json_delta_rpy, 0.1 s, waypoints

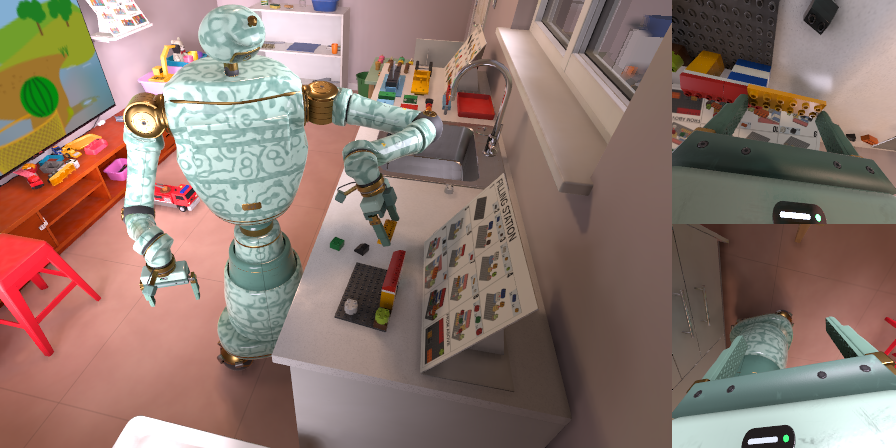R 362 -241 335, 0 0 -100, 0 -100 0, 110. L 435 350 553, 23 38 -90, -85 52 0, 95. Base. Camera 1136 41 1196, -75 17 -64, 22 98 1

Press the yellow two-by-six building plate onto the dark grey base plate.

{"right": {"position": {"x": 0.4, "y": 0.1, "z": 0.3}, "rotation": {"roll": 0.1, "pitch": 0.0, "yaw": 0.0}}, "left": {"position": {"x": 41.0, "y": -58.2, "z": -13.1}, "rotation": {"roll": -0.5, "pitch": -0.3, "yaw": -0.2}, "grip": 0.77}, "base": {"forward": -0.3, "left": 0.4, "turn_left": 0.0}}
